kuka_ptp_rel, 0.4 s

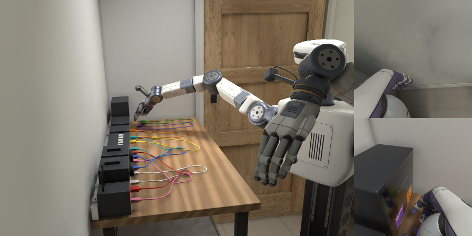R joints 28 111 -64 56 -93 36 -77, 246 -965 62, 49 -29 -82, -53 -85 -1, 25, tips 15 19 124, 15 75 125, 6 44 74, -10 41 66, -21 39 59. L joints 111 35 -72 85 76 -98 47, 602 170 277, 0 0 -100, -100 0 0, 96, tips 15 12 123, 21 -106 124, 4 -106 125, -13 -107 122, -28 -104 102. Torso joints 541. Base. Camera 1104 463 551, -61 -74 -29, -77 64 -2

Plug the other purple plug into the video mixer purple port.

R: PTP_REL {A1 3.48, A2 11.44, A3 -9.19, A4 22.13, A5 -10.03, A6 -7.81, A7 13.61}
R: GRIP(25.1)
L: PTP_REL {A1 0.04, A2 -0.30, A3 -0.08, A4 -0.32, A5 -0.06, A6 -0.01, A7 -0.05}
